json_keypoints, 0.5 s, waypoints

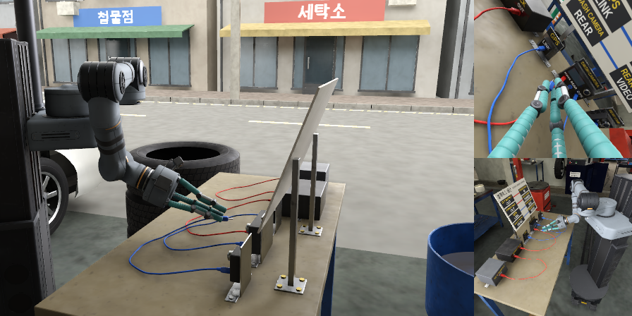R 420 -254 67, 85 -31 -42, 40 -15 91, 14. Base. Camera 154 -1252 461, 29 93 -23, 95 -30 1
{"arm": {"points": [318.1, -216.6, 118.3, 413.3, -251.6, 51.8, 426.9, -256.7, 82.8]}, "base": [0.0, 0.0, 0.000]}

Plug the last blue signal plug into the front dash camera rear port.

{"arm": {"points": [336.5, -260.1, 99.0, 422.6, -319.6, 39.3, 429.6, -324.5, 57.7]}, "base": [0.0, 0.0, -0.001]}
